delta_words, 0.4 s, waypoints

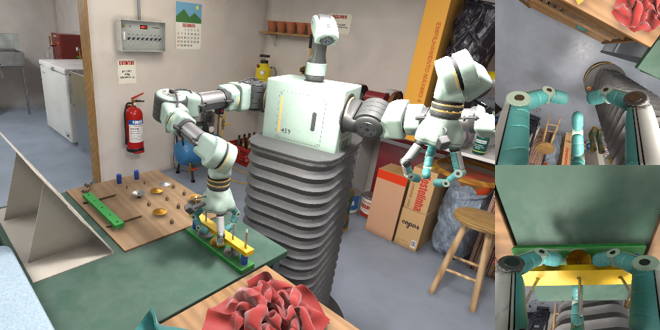R -42 539 836, 2 100 2, -22 -2 98, 50, tips 0 -33 134, 28 16 133, -29 16 134. L 423 292 726, 0 100 0, -99 0 -11, 31, tips 0 23 132, 20 -12 133, -20 -12 133. Base. Camera 1410, 3 36 93, 100 -8 0

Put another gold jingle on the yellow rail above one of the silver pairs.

R left 4 up 98 away 13 open 1t500499500i500500500m500500500 L right 0 open 1t500500500i500500500m500500500 B500500500
